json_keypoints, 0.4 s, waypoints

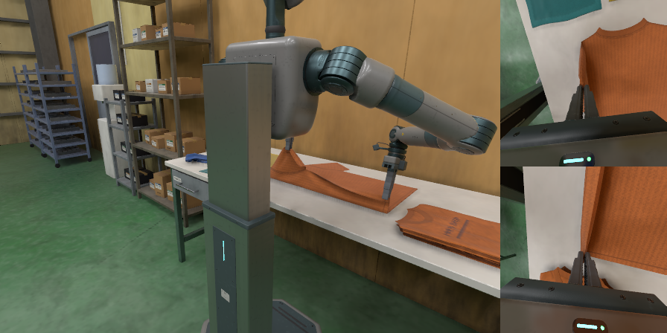R 483 -248 870, -29 -1 -96, 96 2 -29, 5. L 462 261 996, -13 0 -99, 99 2 -13, 5. Base. Camera -703 -687 1356, 65 70 -30, 73 -69 -1
{"right": {"points": [517.6, -245.9, 984.9, 470.8, -247.8, 873.7, 494.6, -247.3, 866.5]}, "left": {"points": [477.5, 262.0, 1114.7, 474.6, 261.7, 994.1, 449.9, 261.1, 997.3]}, "base": [0.0, 0.0, 0.000]}

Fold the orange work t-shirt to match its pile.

{"right": {"points": [549.2, -245.4, 975.6, 495.4, -247.2, 867.9, 514.0, -246.8, 860.4]}, "left": {"points": [554.2, 262.8, 1094.6, 547.8, 263.2, 974.1, 521.8, 262.6, 978.3]}, "base": [0.1, -0.2, 0.000]}
